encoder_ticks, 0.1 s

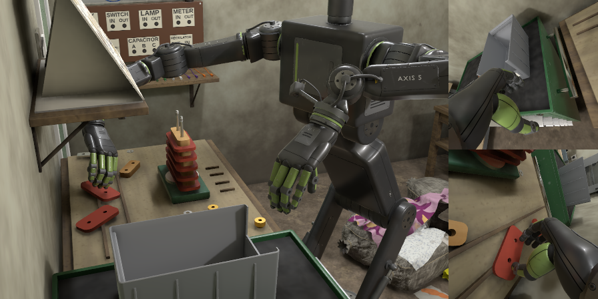R joints 77 40 -85 52 123 -62 -105, 629 -256 53, 38 3 -93, -11 99 -2, 45, tips 15 17 124, 21 77 126, 4 77 125, -13 77 121, -28 80 110. L joints 123 69 -121 120 70 -62 57, 472 291 184, -1 0 -100, -100 0 1, 78, tips 15 0 124, 21 -93 126, 4 -93 125, -13 -94 122, -27 -93 108. Torso joints 465. Base. Camera 1077 854 630, -56 -72 -40, -79 62 -1
2926,2499,1082,2638,3450,1342,854,45,15,17,124,21,77,126,4,77,125,-13,77,121,-28,80,110,3452,2828,668,3417,2842,1345,2702,78,15,0,124,21,-93,126,4,-93,125,-13,-94,122,-27,-93,108,465,0,0,2048

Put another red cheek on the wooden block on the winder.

2931,2521,1069,2688,3425,1399,966,64,15,7,124,21,87,125,4,87,125,-13,87,121,-27,86,109,3452,2828,668,3417,2842,1345,2702,79,15,0,124,21,-93,126,4,-93,125,-13,-93,122,-27,-95,108,465,0,0,2048
